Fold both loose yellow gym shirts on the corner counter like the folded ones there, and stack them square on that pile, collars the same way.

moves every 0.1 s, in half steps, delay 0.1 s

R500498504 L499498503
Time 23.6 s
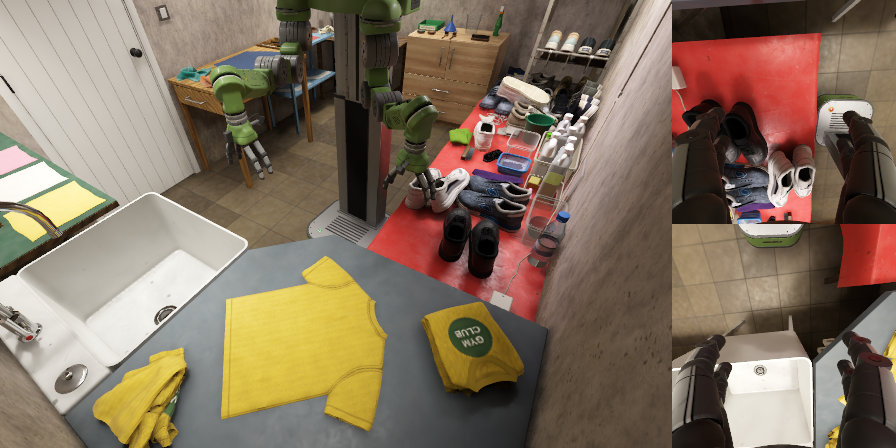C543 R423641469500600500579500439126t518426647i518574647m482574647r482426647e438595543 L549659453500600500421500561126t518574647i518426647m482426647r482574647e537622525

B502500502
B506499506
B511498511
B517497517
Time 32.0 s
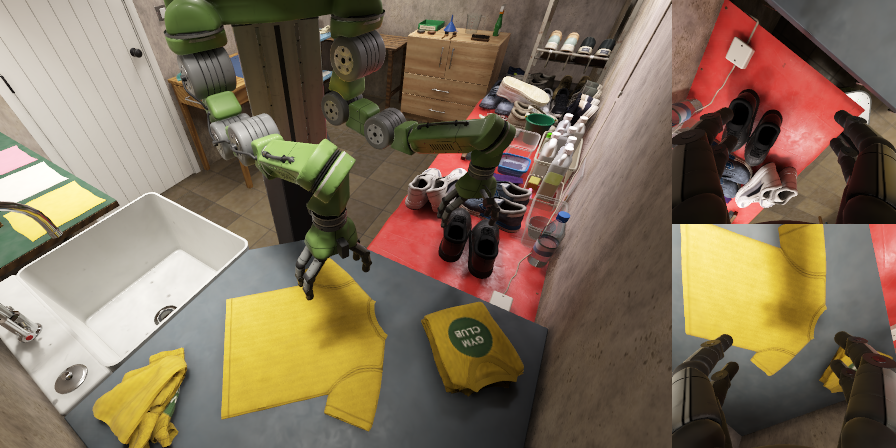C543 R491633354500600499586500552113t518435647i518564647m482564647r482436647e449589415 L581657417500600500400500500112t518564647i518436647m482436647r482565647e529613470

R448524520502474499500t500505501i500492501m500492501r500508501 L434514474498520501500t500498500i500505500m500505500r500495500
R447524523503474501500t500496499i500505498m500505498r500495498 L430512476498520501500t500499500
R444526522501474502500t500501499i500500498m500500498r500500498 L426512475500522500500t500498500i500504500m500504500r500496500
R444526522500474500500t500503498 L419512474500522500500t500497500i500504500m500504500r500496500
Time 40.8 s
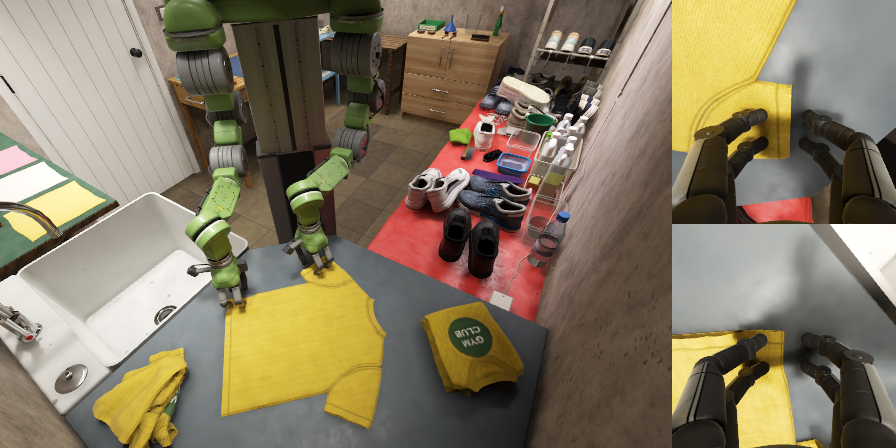C543 R422687378500600499484501599037t519474646i518527647m482528647r482474646e414628455 L475687405500600499431501572037t518527646i518474646m482474646r482526646e504630476

Rt500508498i500487497m500487497r500511498 Lt500491498i500512497m500512498r500487497
R501510502t500509498i500487497m500486497r500513497 Lt500488497i500517495m500516496r500484495
Rt500507499m500491498 L500506504t500502501i500498502m500497502r500503502
Rt500506499i500494499m500494499r500507499 Lt500505502m500493503r500508503
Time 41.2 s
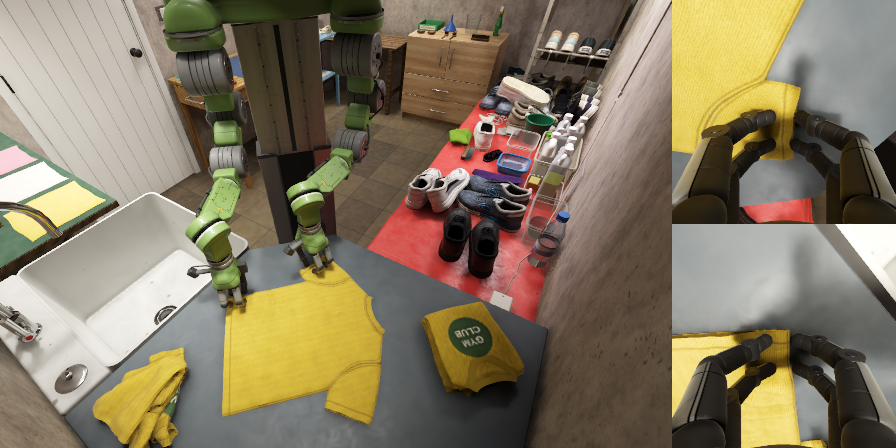C543 R423687377500600499484501599016t519482644i518514644m482514644r482486643e414629454 L475687405500600500431501572016t518518644i518485643m482485643r482515644e504630476

Rt500503500i500499500m500499500r500502500 Li500489504m500490504r500510503
Rt500501501i500501501m500501501r500500501 Li500496502m500496502r500502501
Rt500498502i500504502m500504502r500496502 Lt500497499i500504500m500503500r500494499
Rt500496502i500507503m500507503r500493503 L503506501t500493498i500510498m500509498r500488497
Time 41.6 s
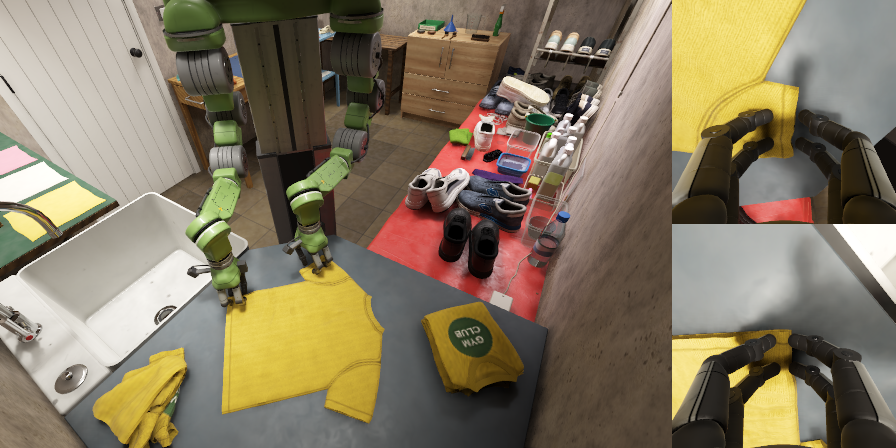C543 R422687378500600499484501599013t519484644i518514644m482514644r482487644e414629454 L475687405500600499431501572026t518523646i518481646m482481645r482521646e504630476

Rt500496502r500493503 Lt500487496i500517494m500516494r500481493
R500506504i500502502m500502502r500495503 Lt500485495i500521491m500520492r500479491
R500506504t500498501i500498500m500499500r500499501 Lt500487495i500518492m500518492r500482492
Rt500503499i500492497m500492497r500506498 Lt500493498i500510497m500512496r500488496
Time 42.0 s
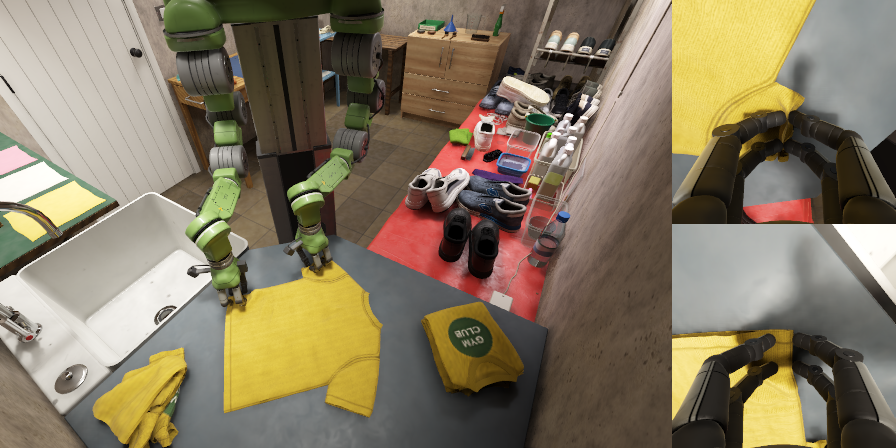C543 R422687378500600499484501599017t519483645i518517646m482517646r482485645e414628455 L475688406500600500431500572000t518511643i518495641m482492642r482507642e504630476

Rt500507498i500487495m500487495r500512496 Lt500496499i500505499m500508498r500493498
Ri500490496m500490496r500509497 Lt500499501i500501501m500504500r500497500
Ri500494498m500494498r500506498 Lt500500501i500499502m500501501r500499501
Rt500504500i500496499m500495499r500505499 Lt500500501i500498502m500500501r500499501
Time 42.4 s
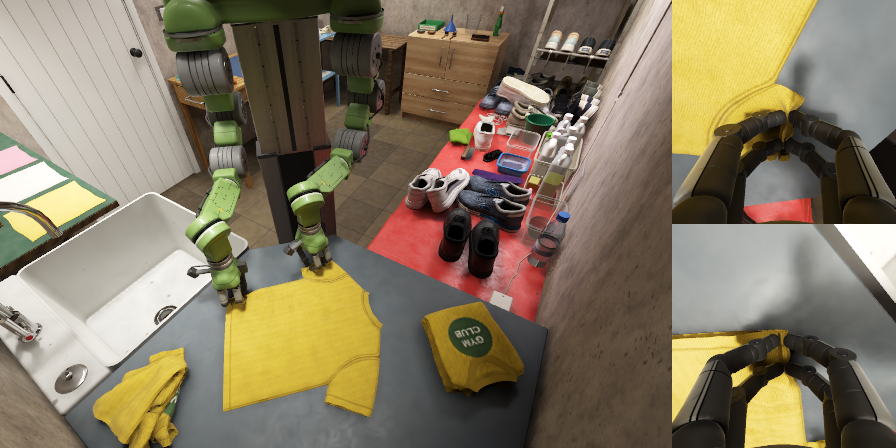C543 R422687377500600499484501599002t519489644i518507642m482508643r482492643e414629454 L475687405500600500431500572001t518511644i518495643m482492643r482508643e504630476

hold
Rt500509497i500490496m500487495r500513495 L501502502t500498500i500501500m500503500r500496499
Rt500509496i500488495m500486494r500514494 Li500502500
Rt500511495i500485493m500483492r500517492 L501502502t500494498i500507497m500509497r500490496
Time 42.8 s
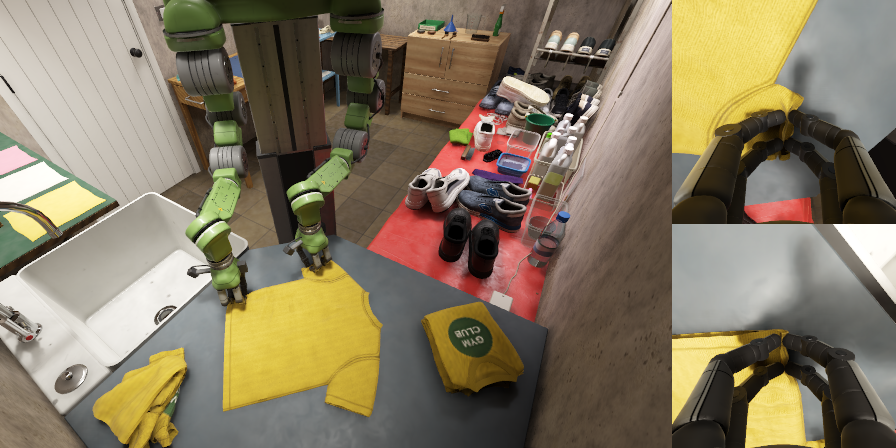C543 R422687377500600499484501599000t519490644i518506643m482508644r482492644e414628454 L475687405500600500431500572001t518511645i518494644m482492644r482508645e504630476

Ri500485493 Lt500491496i500511495m500512495r500486494
Rt500519490i500475485m500473483r500527483 Lt500485493i500519490m500520490r500478489
R500504504t500521489i500473484m500471482r500529482 Lt500484492i500521488m500522488r500477487
Rt500522488i500471482m500469480r500531480 Lt500478488i500529481m500531481r500468480
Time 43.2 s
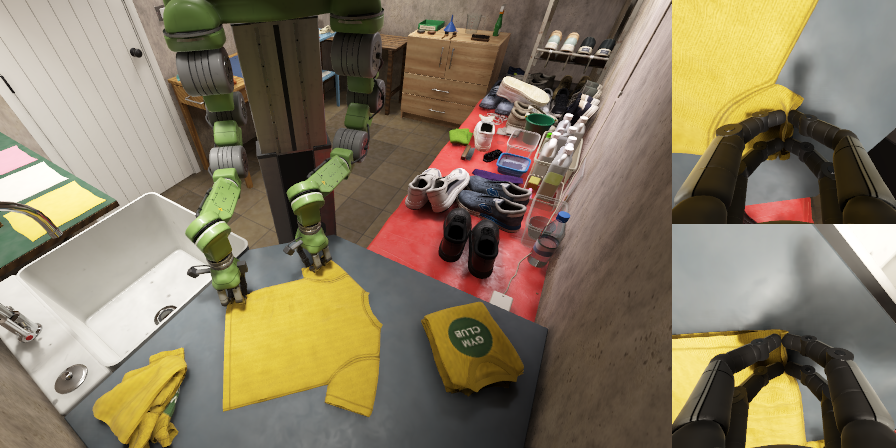C543 R422687377500600499484501599000t519491644i518506643m482508644r482493644e414628454 L475687405500600500431500572000t518510645i518495644m482493644r482507645e504630476

Ri500471481 L499500503t500477486i500530479m500532479r500467478
Rm500468480 Li500531479
hold
Lt500477487
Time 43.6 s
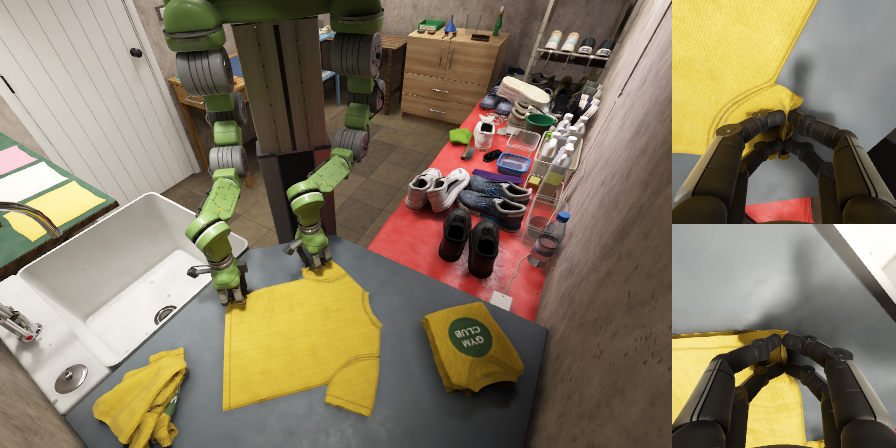C543 R422687377500600499484501599000t519491644i518506643m482507644r482493644e414628454 L475687405500600500431500572000t518509645i518495644m482494644r482507644e504630476

Rr500532480
hold
hold
Rt500522487i500470481r500532479
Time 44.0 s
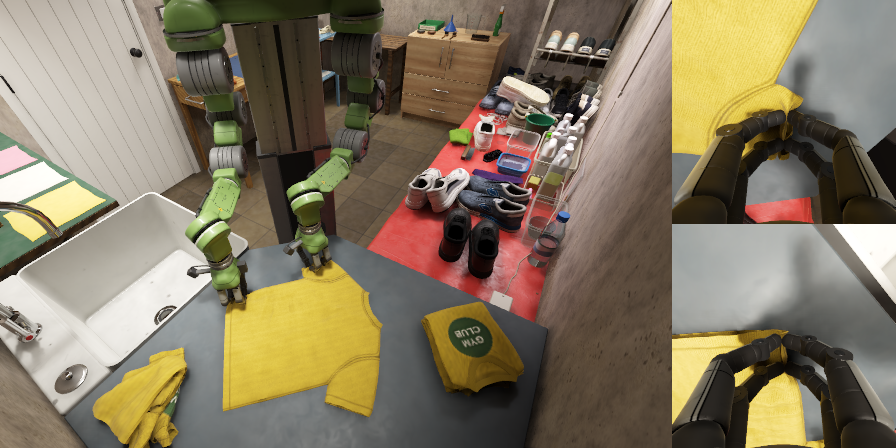C543 R422687377500600499484501599000t519491644i518506643m482507644r482493644e414628454 L475687405500600500431500572000t518509645i518495644m482494644r482507644e504630476

Rm500468479
hold
hold
hold
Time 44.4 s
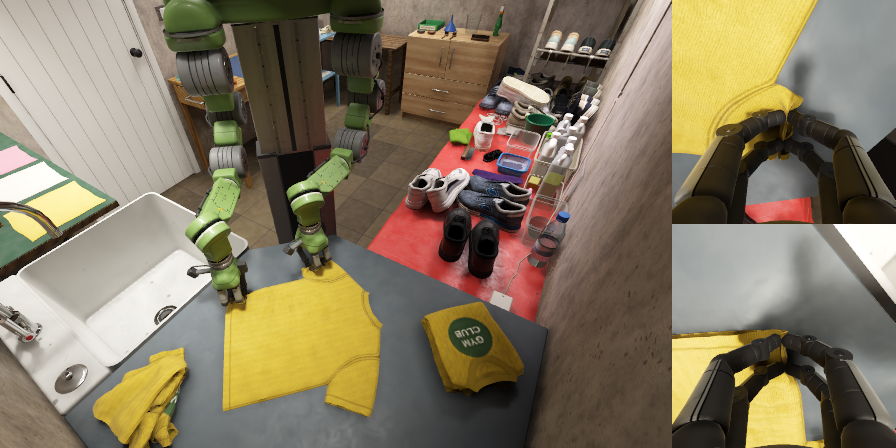C543 R422687377500600499484501599000t519491644i518506643m482507644r482493644e414628454 L475687405500600500431500572000t518509645i518495644m482494644r482507644e504630476

hold
hold
hold
hold
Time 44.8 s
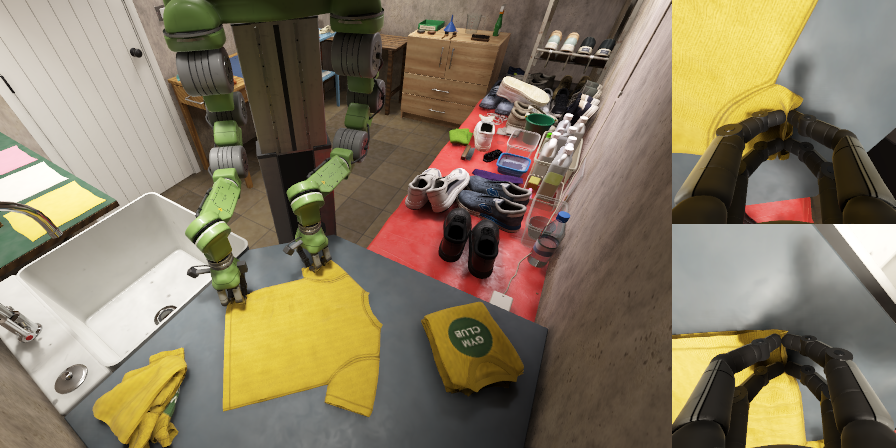C543 R422687377500600499484501599000t519491644i518506643m482507644r482493644e414628454 L475687405500600500431500572000t518509645i518495644m482493644r482507644e504630476

R500494511 L500492506
R499486515 L499482513
R498484516 L498482516
R496486517 L496486517
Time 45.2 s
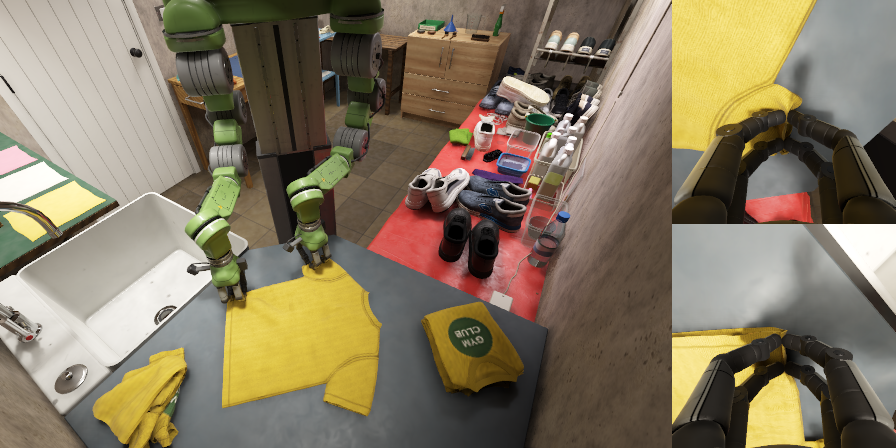C543 R422685379500600500484500599000t519491644i518506643m482507644r482493644e414628456 L475685407500600500431500572000t518509645i518495644m482496643r482504643e505629478

R497492520 L496492519m500529481
R497496520e499496509 L497494520e505506513
R497498520 L498498522
R498498522 L498498522
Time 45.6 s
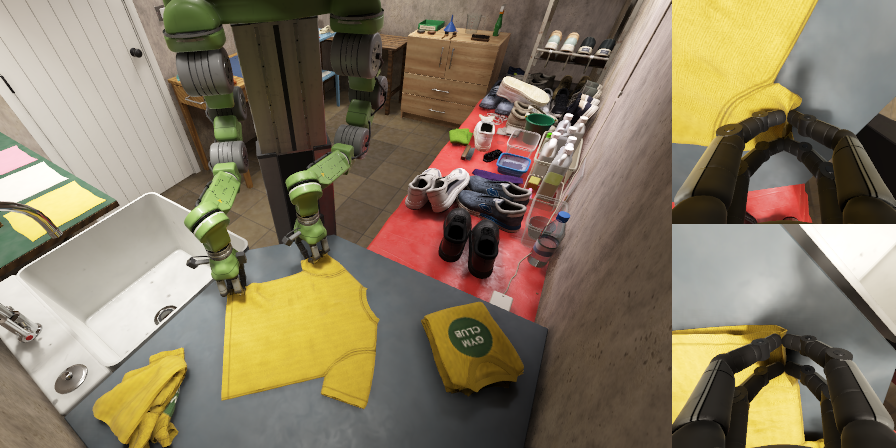C543 R421684383500600500484500599000t519491644i518506643m482507644r482493644e414627459 L474683411500600500431500572000t518509645i518495644m482495643r482505644e505629480

R497498525 L496498523
R495498526 L495498526
R496498527 L496500527
R496498527 L496500527
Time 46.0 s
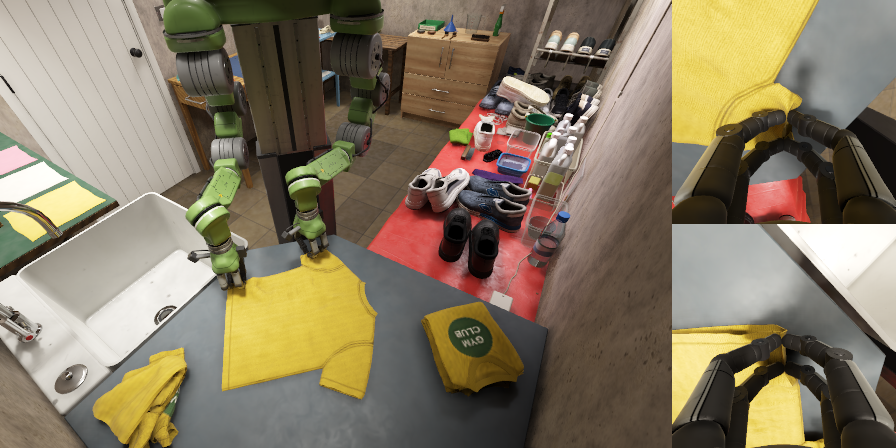C543 R420683389500600500484500599000t519491644i518506643m482507644r482493644e413627465 L473683416500600500431500572000t518509645i518495644m482495643r482505644e507629485

R496500529 L495500530
R495500530 L495498530
R495500532 L495498532
R494498534 L496500534
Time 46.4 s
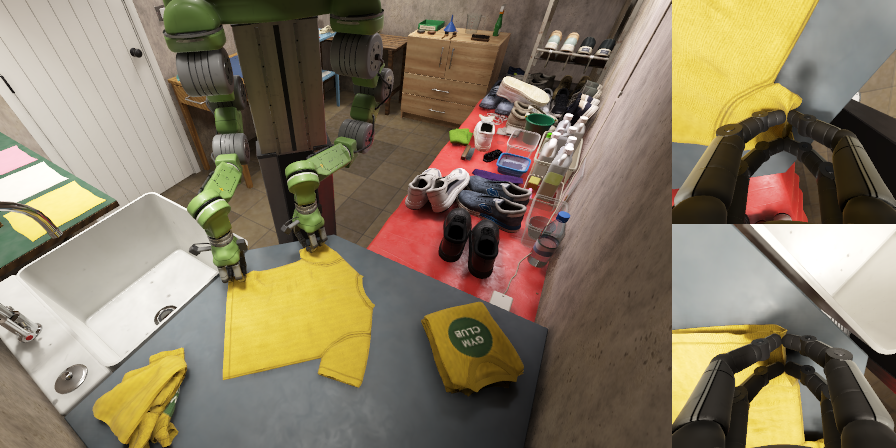C543 R419684394500600500484500599000t519491644i518506643m482507644r482493644e413627470 L472683422500600500431500572000t518509645i518495644m482495643r482505644e509629488

R495498536 L494500534
R500500500 L500498500
hold
R500498500
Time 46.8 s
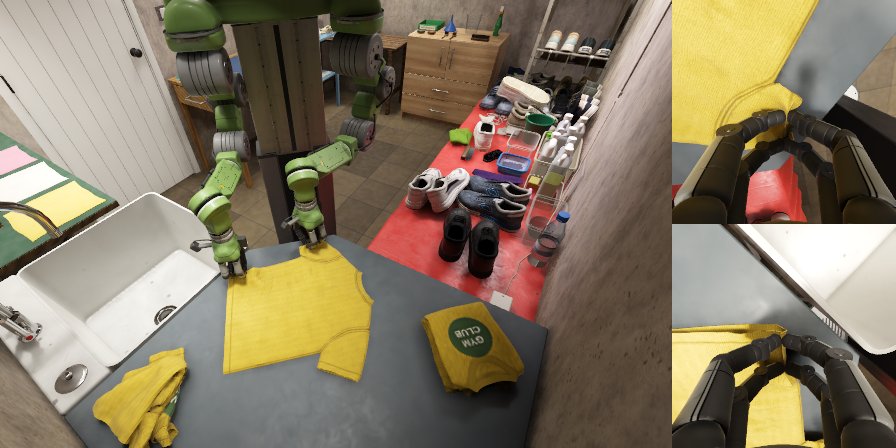C543 R419684396500600500484500599000t519491644i518506643m482507644r482493644e412626473 L472683424500600500431500572000t518509645i518495644m482495643r482505644e510628490

hold
hold
R501498502 L501492502500504500500
R500496500 L500484500500508500500
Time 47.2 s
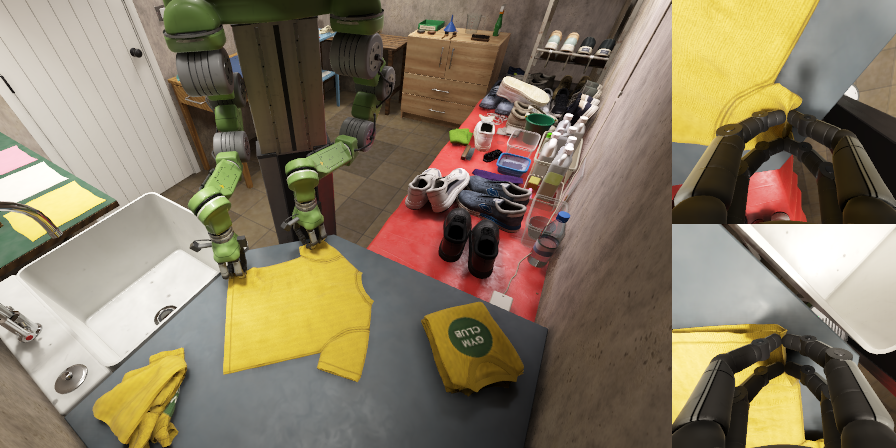C543 R419683396500600500484500599000t519491644i518506643m482507644r482493644e412626473 L472683424500600500431500573000t518509645i518495644m482495643r482505644e510628490

R501492497 L501478497498510501500
R501492497 L502478495500512500500
R501492497 L502476493500514500500
R501492497 L503474490500514500500
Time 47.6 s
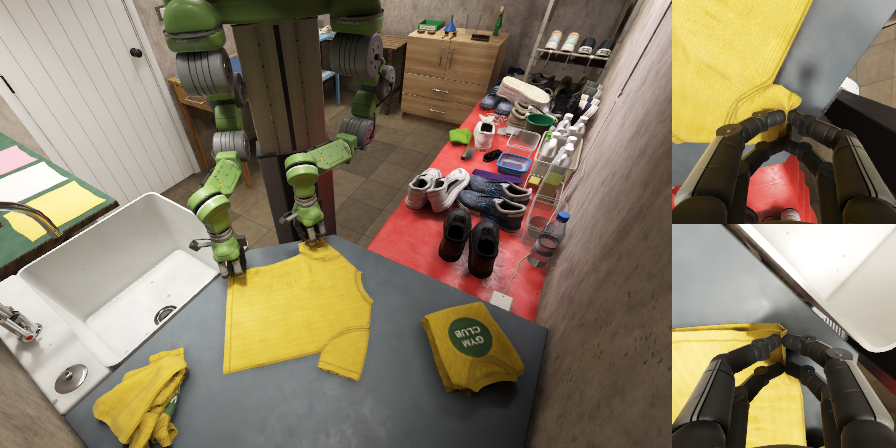C543 R419682396500600500484500599000t519491644i518506643m482507644r482493644e412626472 L472678423500600500438500578000t518509645i518495644m482495643r482505644e509627489

R501492497 L504474488500516500500
R502492495 L504472483500516500500
R502492493 L505472481500516500500
R501492491 L506474476500518500500
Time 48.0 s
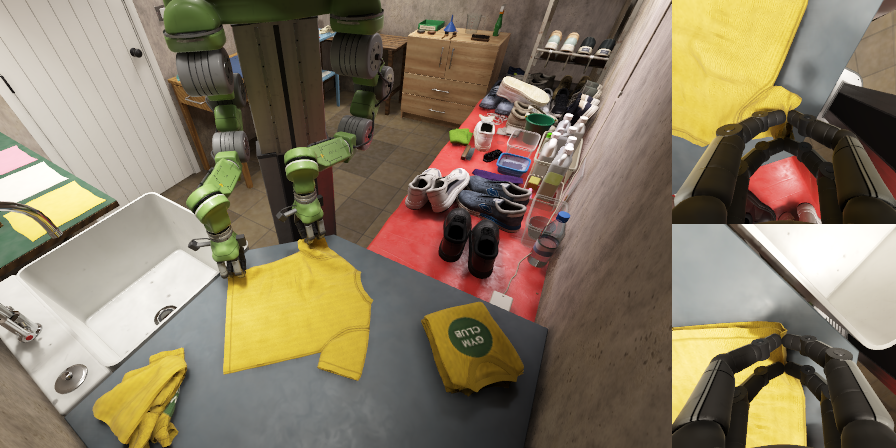C543 R420680394500600500484500599000t519491644i518506643m482507644r482493644e412625471 L473672419500600500448500585000t518509645i518495644m482495643r482505644e508625486

R503492490 L506476472500520500500
R504492488 L506476466500520500500
R503494486 L507478463499520498500
R503496486 L508480460499520498500
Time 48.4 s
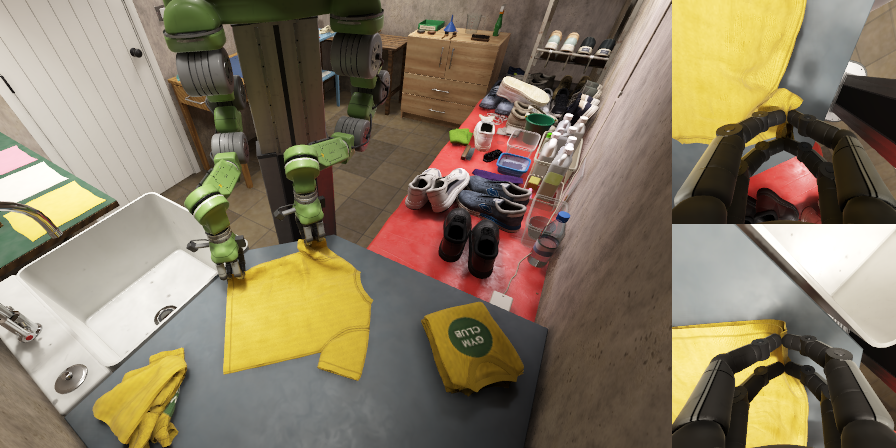C543 R420679391500600500484500599000t519491644i518506643m482507644r482493644e413625468 L474667412500600500461500592000t518509645i518495644m482495643r482505644e505623480

R503494486 L510482455500520500500
R503496486 L512486453498520501500
R504498483 L510492453498520501500
R504498481e502498489 L511496451500520500500e489506455
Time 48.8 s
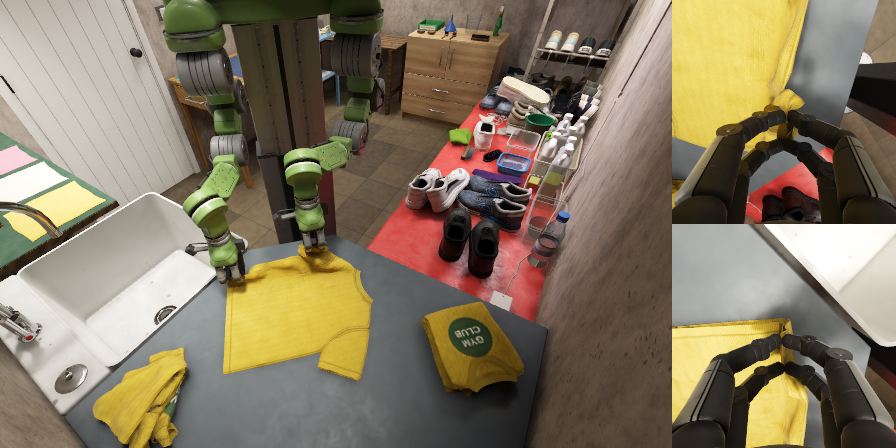C543 R421678388500600500484500599000t519491644i518506643m482507644r482493644e413625464 L476664401500600500476500597000t518509645i518495644m482495643r482505644e503622471

R504500481e502500482 L511498451500520500500e494504472
R504502483 L511502451497522499500
R504500483 L511506451497522499500
R504502483 L510510453498520501500
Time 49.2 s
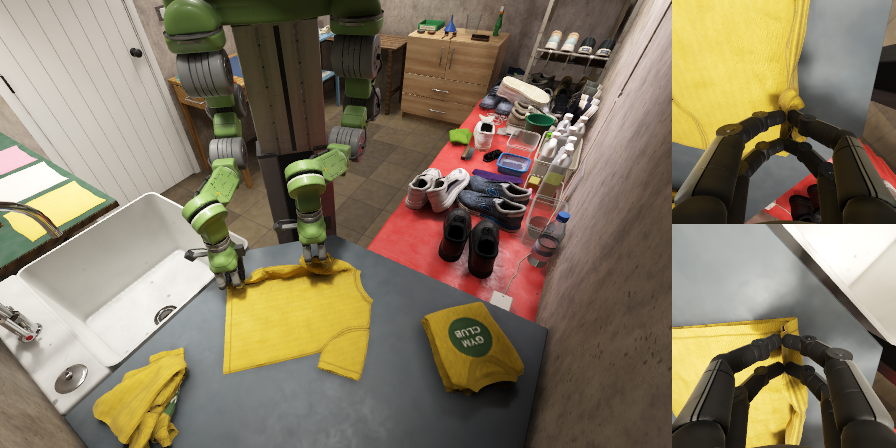C543 R422679383500600500484500599000t519491644i518506643m482507644r482493644e414625459 L479665390500600500492500600000t518509645i518495644m482495643r482505644e501622461

R505504485 L509514456498520501500
R503506486 L510518460500520500500
R502506489497498499500 L510520464500520500500
R502506489 L509522467498520501500
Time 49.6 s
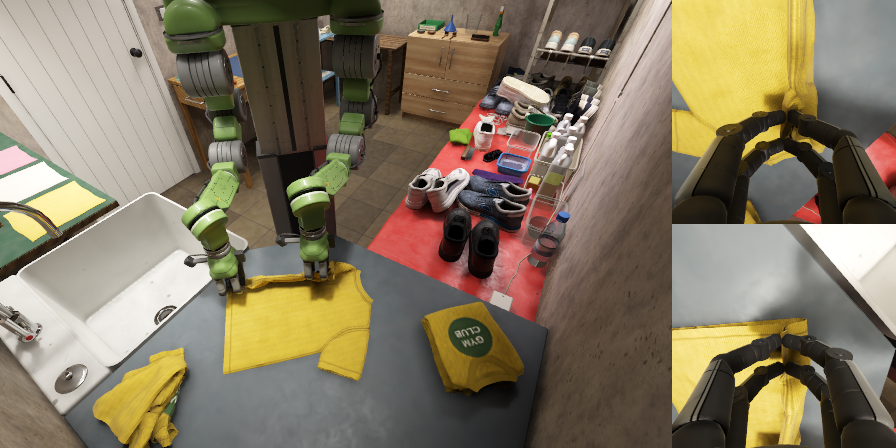C543 R422680380500600500483500599000t519491644i518506643m482507644r482493644e414626456 L481669380500600501507499600000t519509645i518495644m482495643r482505644e500623453

R503506490 L508524471497518499500
R503506492 L505524474497518499500
R502508495 L505524479498516501500
R502508495 L504526483498516501500
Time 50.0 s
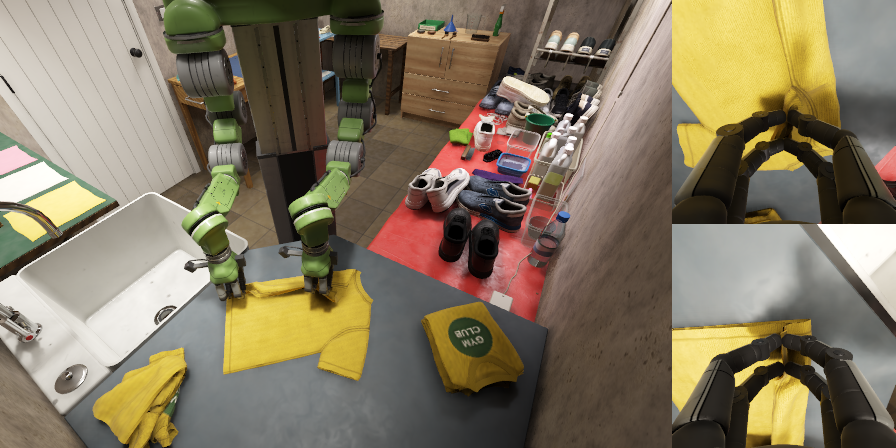C543 R423682377500600499483501599000t519491644i518506643m482507644r482493644e414627454 L482675374500600500521500598000t518509645i518495643m482495643r482505644e499625448

R503506497 L504526488498516501500
R501506497 L503524490498514501500
R500506500 L502522495500514500500
R500504500 L503520497500512500500
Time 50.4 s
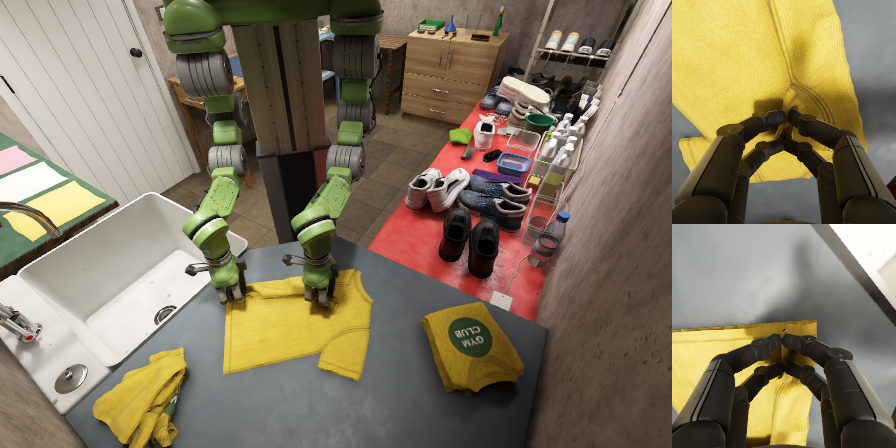C543 R423684376501600499483501599000t519491644i518506643m482507644r482493644e414627454 L482680371500600500530500595000t518509645i518495643m482495643r482505644e500627447

R500504500 L502518499498510501500
R501504502 L500518500498510501500
L501510502
hold
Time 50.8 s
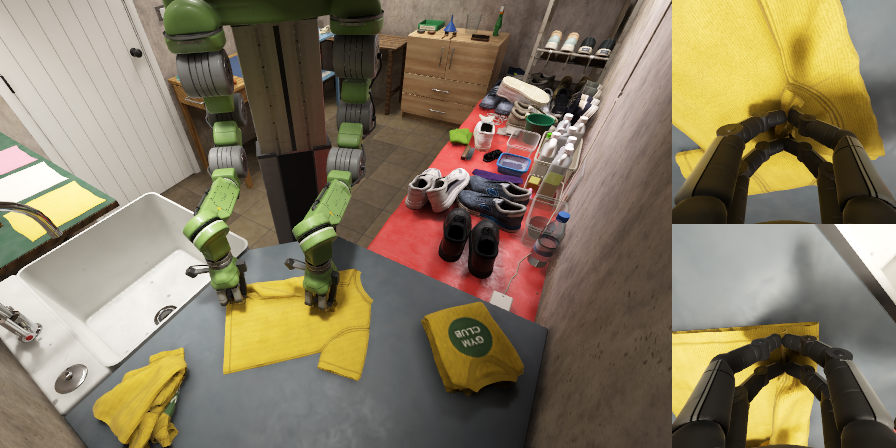C543 R423685376501600499483501599000t519491644i518506643m482507644r482493644e414628453 L483684371500600500538500593000t519509645i518495643m482495643r482505644e500628446

hold
R503500501 L500492506
R502500499 L500486511
R501498497 L499484513
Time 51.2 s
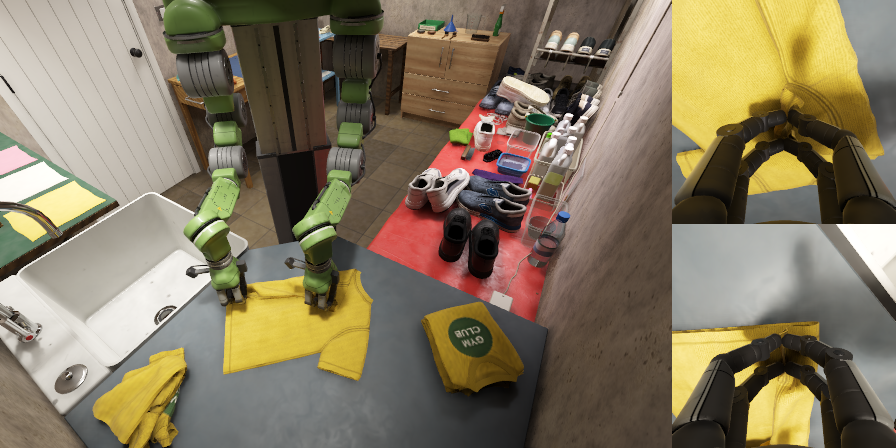C543 R423685376501600499483501599000t519491644i518506643m482507644r482493644e414628453 L482683371500600499538501593000t519509645i518495643m482495643r482505644e500628447

R501498497 L499484515
R504498499 L498490518
R504500499 L498498518500498500500
R503500497 L500506517
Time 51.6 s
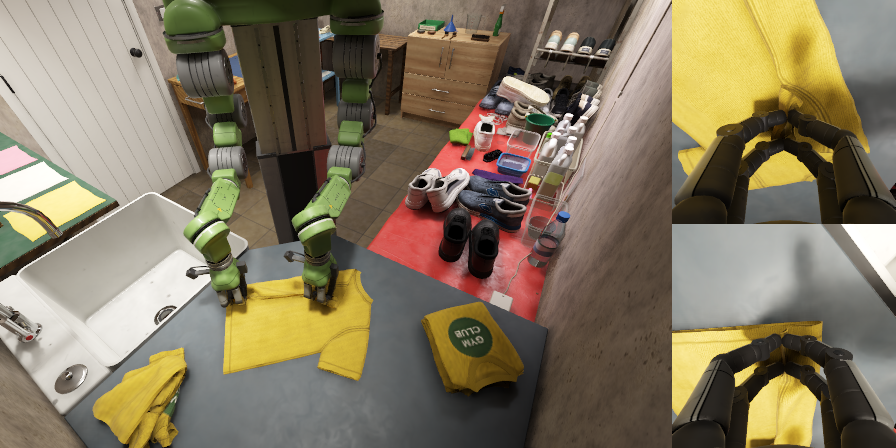C543 R424685375501600499483501599000t519491644i518506643m482507644r482493644e414628452 L482681374500600499538501593000t519509645i518495643m482495643r482505644e500628449

L499510515
R502498499 L499514515502500499500
R502498499 L499514513
R502498499
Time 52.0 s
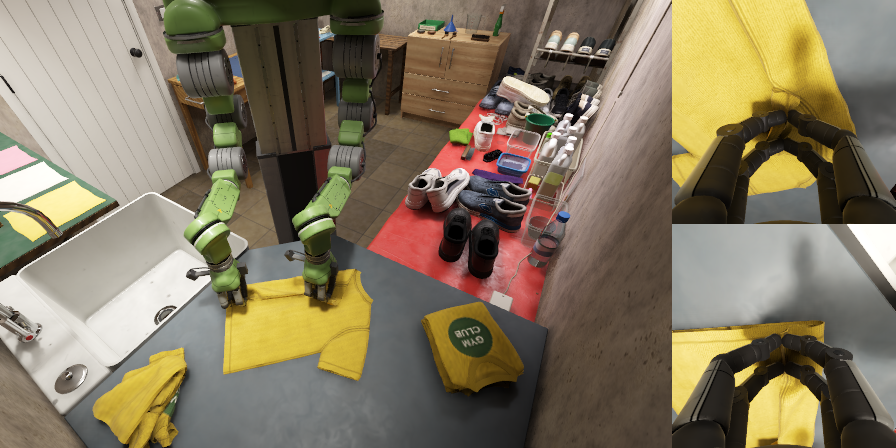C543 R424685374500600499483501599000t519491644i518506643m482507644r482493644e415628451 L482684378500600500537500593000t518509645i518495643m482495643r482505644e500630452

hold
hold
L503500490
L503500480
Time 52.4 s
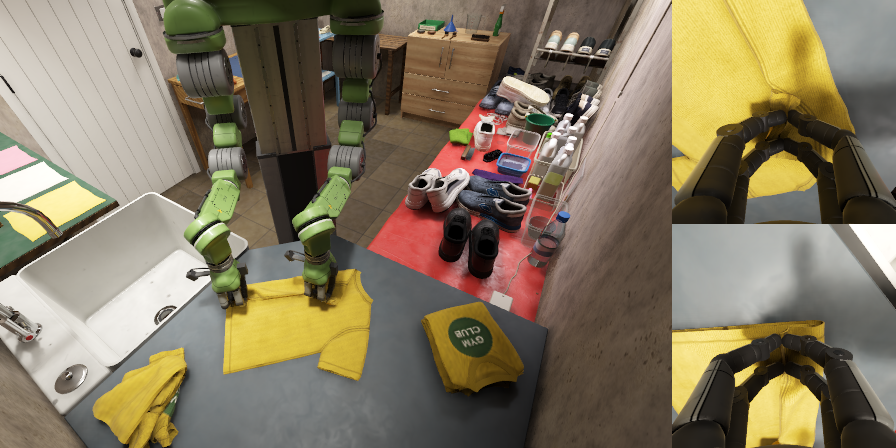C543 R424685374501600499483501599000t519491644i518506643m482507644r482493644e415628451 L482684377500600500537500593000t518509645i518495643m482495643r482505644e500630451

L502500478
Rt500521489i500472483m500470481r500530481 L502500482t500479489i500528483m500527483r500472482
Rt500519490i500475485m500473483r500527483 L502500489t500482491i500523487m500523487r500476486
R501498502t500518491i500476486m500474485r500526485 L502498493t500484492i500521488m500520489r500479488
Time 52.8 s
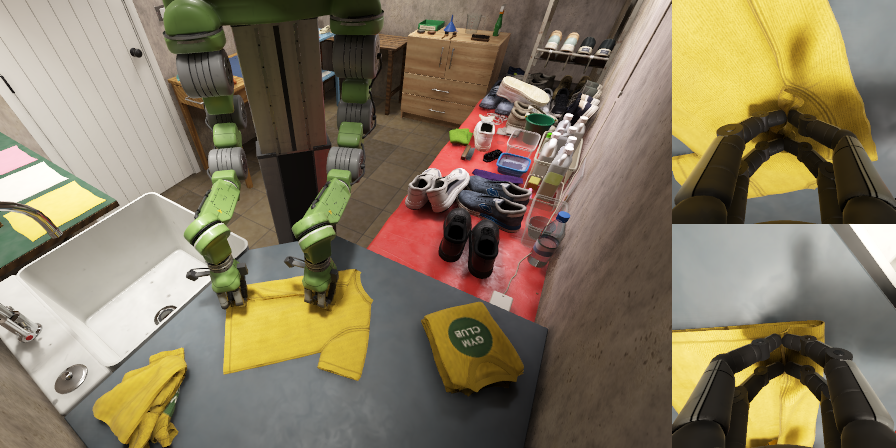C543 R424685374501600499483501599000t519491644i518506643m482507644r482493644e415628451 L482685372500600500537500593000t519510645i518495644m482495643r482505644e500629447

Rt500513494i500483491m500480490r500519490 L500498496t500488495i500515493m500514493r500485492
R502500499t500503499i500498499m500496498r500504498 L499498496t500498499i500501499m500501499r500499498
R501500497t500495502i500508503m500506502r500493502 L499500496t500505501i500491503m500491503r500509502
R501498497t500494502i500511503m500509502r500491502 Lt500505501i500490503m500491503
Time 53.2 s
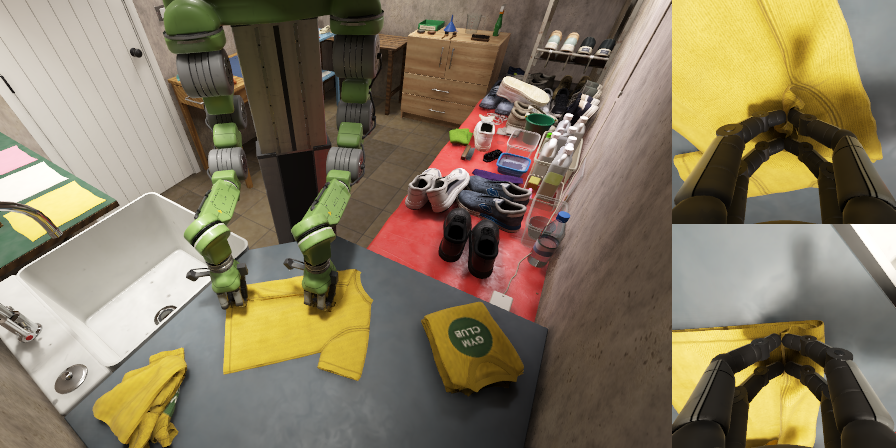C543 R424685374500600499483501599000t519490645i518506644m482508644r482492644e415628451 L482684371500600500537500593000t519510645i518494644m482494644r482507644e499628446

R501498497t500491502i500513503m500512502r500489502 L499500498t500508501i500487502m500489502r500510502
R501498497t500496500i500506501m500505501r500495501 Lt500504501i500494501m500493501r500505501
R503500497t500496500i500505500m500505500r500495500 L497498499t500505500i500494500m500491500r500506500
R502500495m500502500 L497498499t500502500i500497500m500494500r500504500
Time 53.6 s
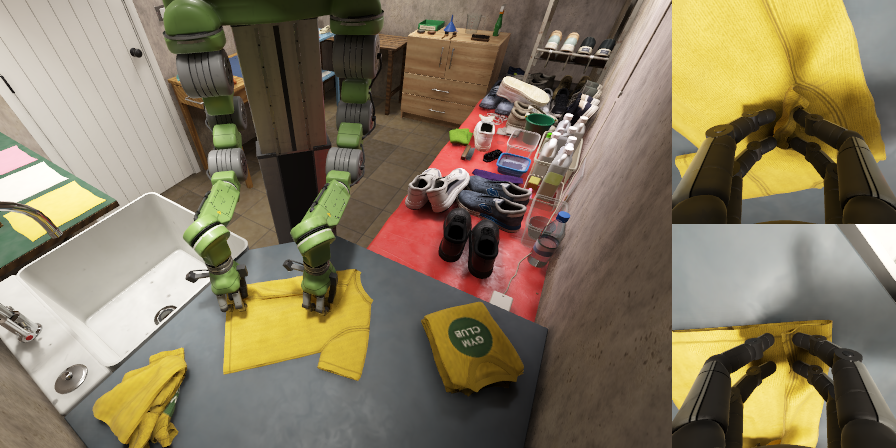C543 R424685372501600499483501599020t519482647i518518647m482518646r482482646e415628449 L481685370500600500537500593020t519518647i518482647m482482646r482517646e499628445

R502498495t500496500i500505500m500505500r500495500 L499498496t500504500i500495500m500494500r500506500
R502498495i500503500m500503500r500497500 L499500496i500497500m500498500
R502498495t500495500i500505500m500505500r500495500 L499500496t500505500i500495500m500496500r500505500
R502498495t500497500i500502500m500503500r500497500 L498498494t500503500i500497500m500498500
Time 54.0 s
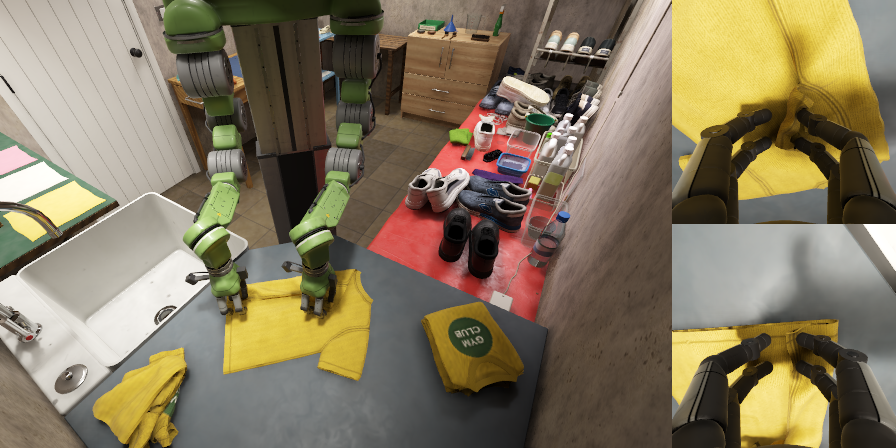C543 R425685371500600499483501599029t519477647i518523646m482522646r482477646e415628448 L481685369500600500537500593029t519523647i518477647m482477646r482523646e499627444

R502498493t500496500i500504500m500504500r500496500 L496498491t500504500i500496500m500496500r500504500
R503498490 L495498487
R502498489t500497500i500504500m500503500r500497500 L495496482t500503500i500497500m500497500r500503500
R504496488m500503500r500497500 L494496479t500503500i500497500m500497500r500503500
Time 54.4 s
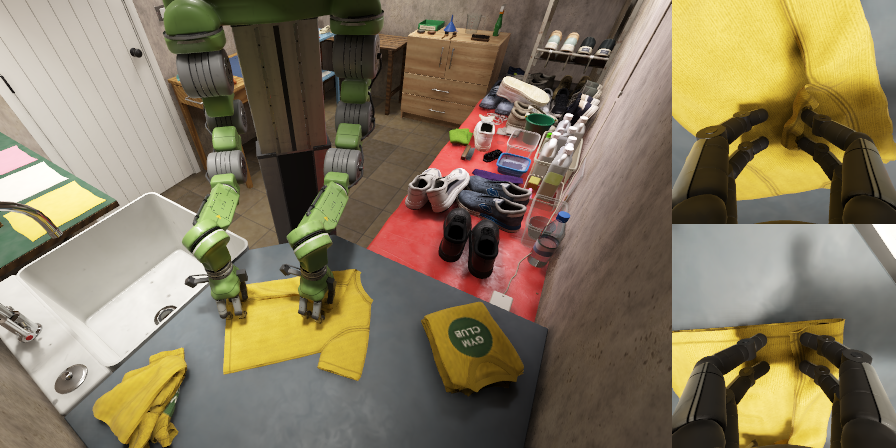C543 R425685368500600499483501599037t519473647i518527647m482526646r482474646e415627445 L480685366500600500537500593037t519527647i518474647m482473646r482527646e498626441

R504496488t500497500i500503500m500503500r500497500 L493496477i500497500m500497500r500503500
R505494485m500503500r500497500 L493496477t500502500i500497500m500497500r500503500
R504494483t500497500i500503500m500503500r500497500 L496494478t500502500i500497500m500497500r500503500
R504492483i500502500 L499494481498498501500m500498500r500502500
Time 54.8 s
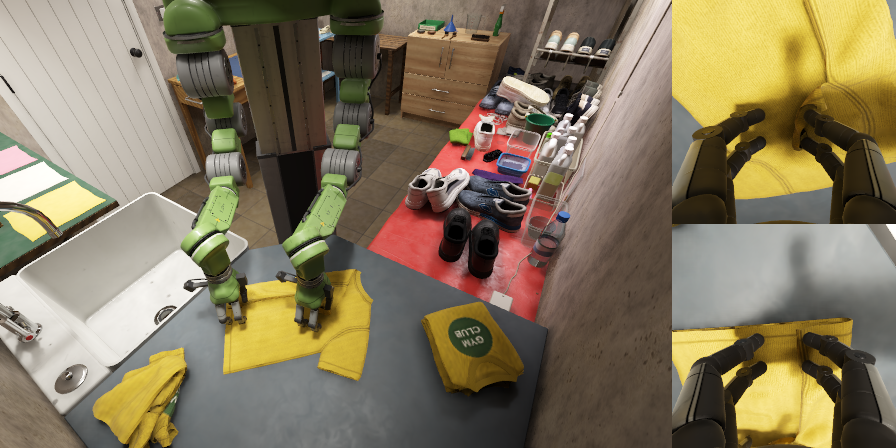C543 R426684365501600499483501599043t519470647i518529647m482529647r482470646e416627443 L479684361500600500537500593043t519529647i518470647m482470646r482530646e497623437

R509488484500496500500 L505490485498494501500
R514484486500492500500 L510486487500492500500
R521478488500490500500 L517476489500492500500
R527470487500490500500 L523470493500492500500
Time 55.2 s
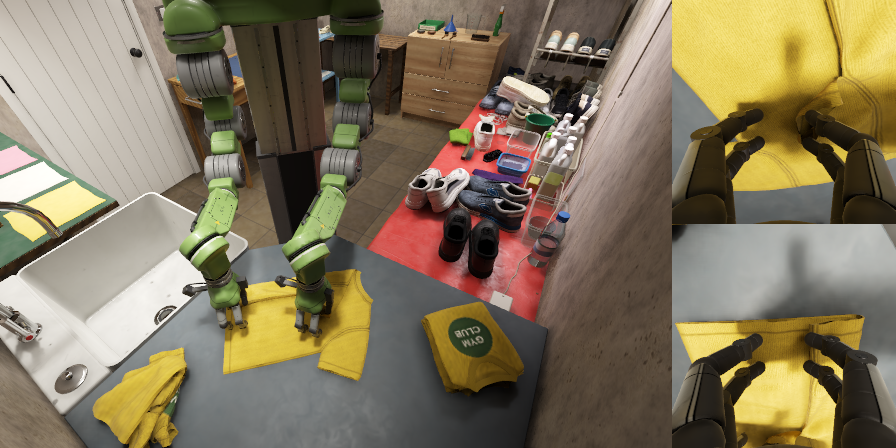C543 R428682361501600500479500598046t519469647i518531647m482531647r482469646e417625439 L480682357500600500533500594045t519531647i518469647m482469646r482531646e496621433

R535460486498490501500 L528460494498490501500
R542454488498490501500 L533456496498490501500
R548450490500490500500 L540450497500490500500
R553446488500490500500 L543446500502492499500
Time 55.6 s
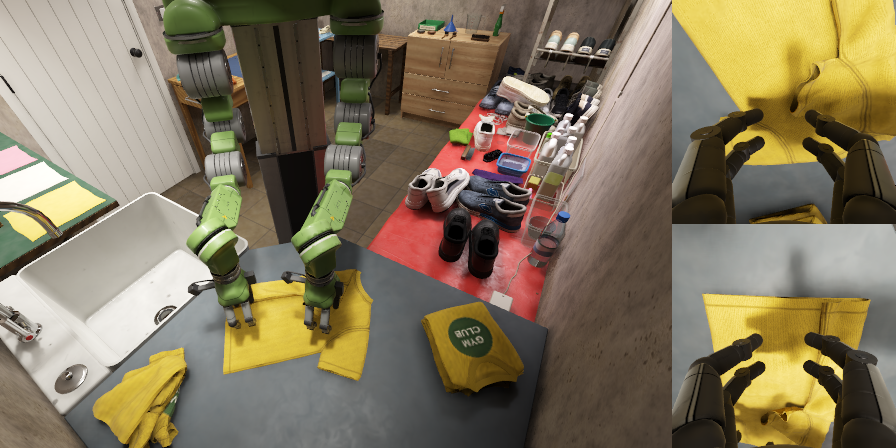C543 R436673358500600499472501596046t519469647i518531647m482531647r482469646e419621434 L486673355500600499526501597045t519531647i518469647m482469646r482531646e499618432

R556442489500490500500 L546442502500492500500
R554444490500490500500 L546446502500492500500
R533464496 L529464504500494500500
R511486500 L510486503
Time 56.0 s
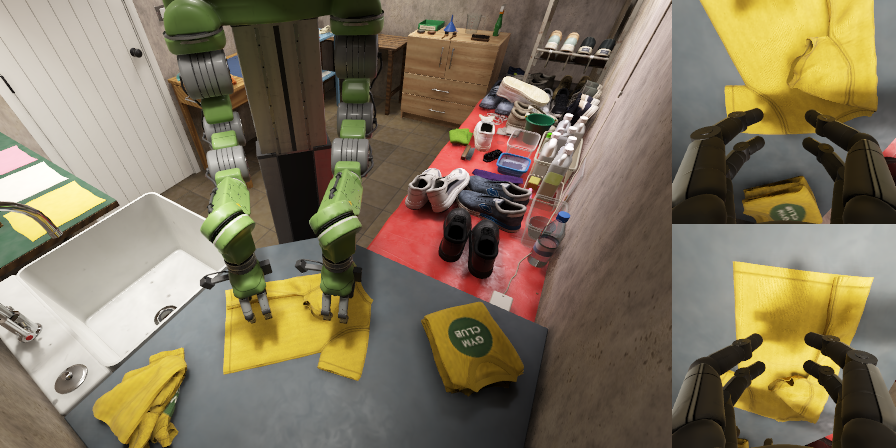C543 R447662355500600499465501594046t519469647i518531647m482531647r482469646e425614428 L496661355499600499520501598045t519531647i518469647m482469646r482531646e503612432

hold
hold
hold
hold
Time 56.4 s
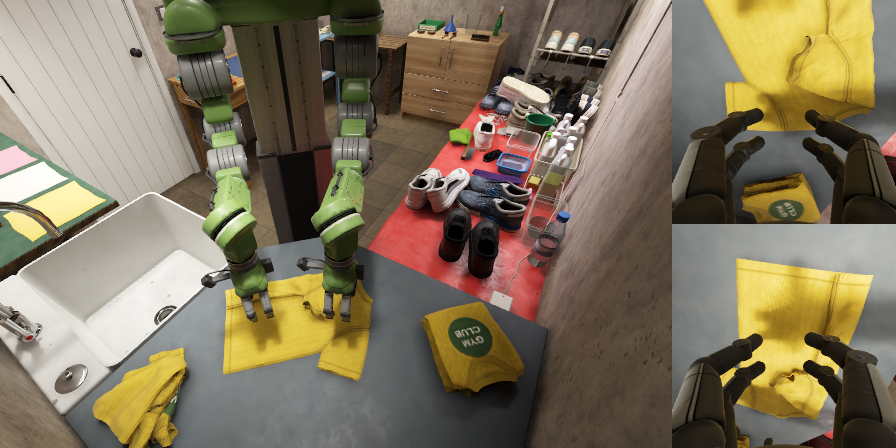C543 R447661355500600499465501594046t519469647i518531647m482531647r482469646e425614428 L496661355500600499520501598045t519531647i518469647m482469646r482531646e503612432

B500500495
B500500481
B500500463
B500500449
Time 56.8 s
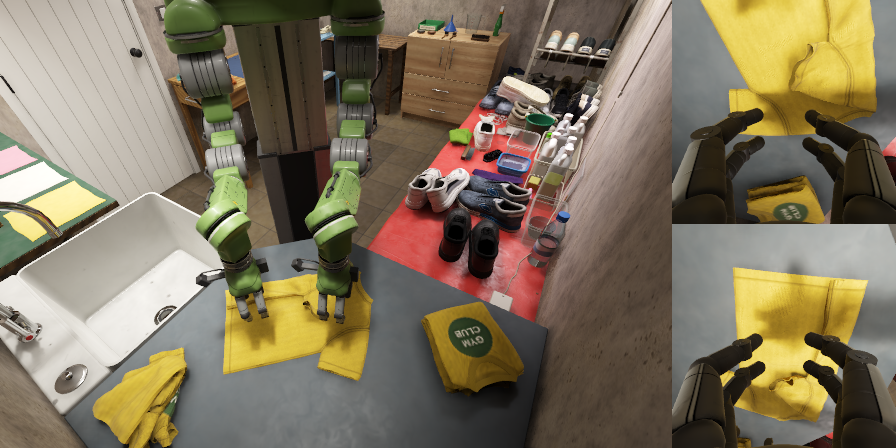C543 R443661356500600499468501595046t519469647i518531647m482531647r482469646e423614429 L491661354499600499523501597045t519531647i518469647m482469646r482531646e502612431

B500500443
B500500447
B500500458
B500500476
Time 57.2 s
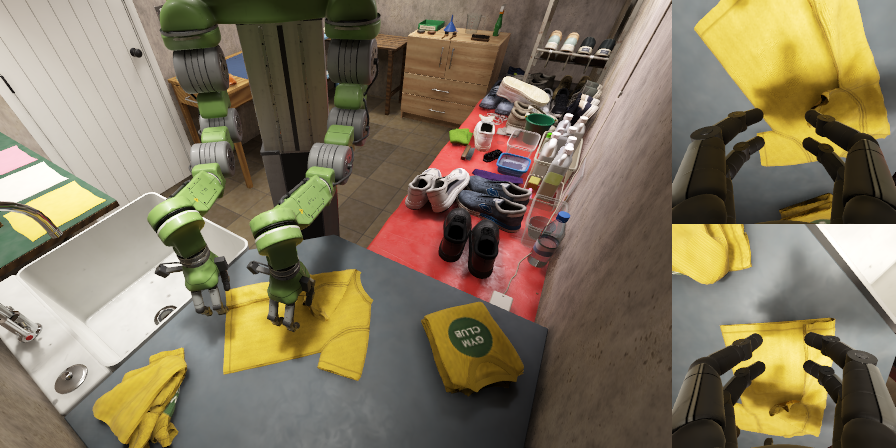C543 R417661360500600499485501599046t519469647i518531647m482531647r482469646e411614437 L465661350500600500540500592045t519531647i518469647m482469646r482531646e489612423

L506498504500500500500
hold
hold
hold
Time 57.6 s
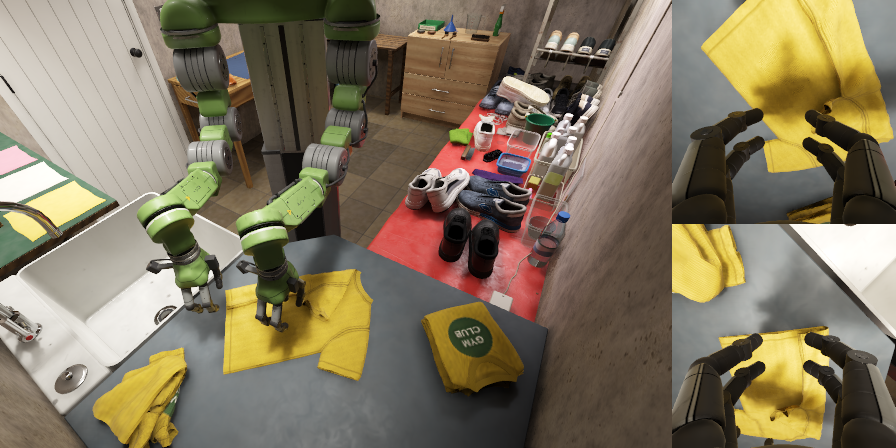C543 R416661361500600499487501599046t519469647i518531647m482531647r482469646e410614437 L463661350500600500541500591045t519531647i518469647m482469646r482531646e488612423

R499500503
hold
hold
hold
